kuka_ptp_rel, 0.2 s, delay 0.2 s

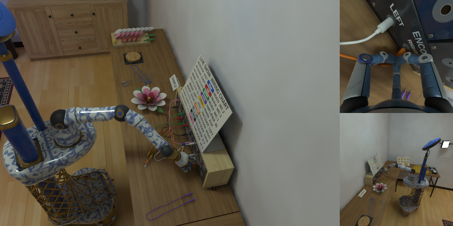R joints 23 78 -44 59 97 40 -17, 654 -466 47, 61 -22 -76, 6 -95 32, 0, tips 0 -10 133, 5 2 130, -7 5 134. Torso joints 590. Base. Camera 50 -1073 1430, 38 56 -74, 86 -51 5

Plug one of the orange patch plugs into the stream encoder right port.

PTP_REL {A1 0.25, A2 0.57, A3 -0.18, A4 -1.29, A5 -0.56, A6 0.00, A7 1.13}
GRIP(0.0)
